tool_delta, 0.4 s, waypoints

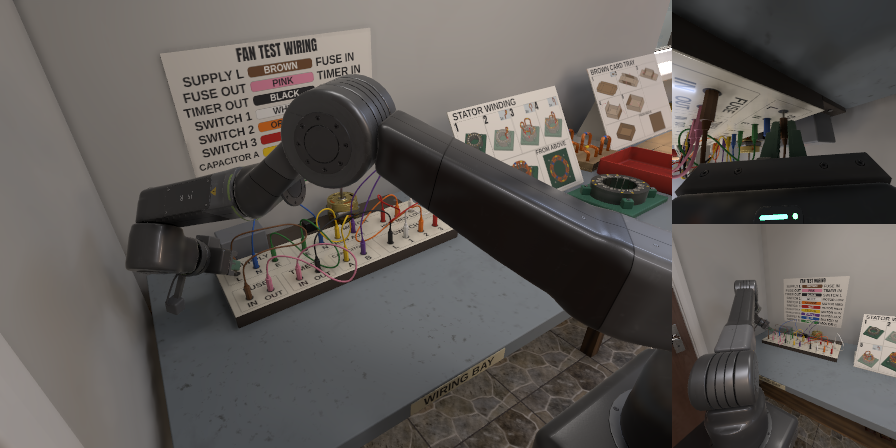R -264 452 653, 22 66 72, -96 1 28, 10. Base. Camera 1335, -4 49 87, 100 9 0

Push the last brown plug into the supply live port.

R512500512500502500490 B500500500
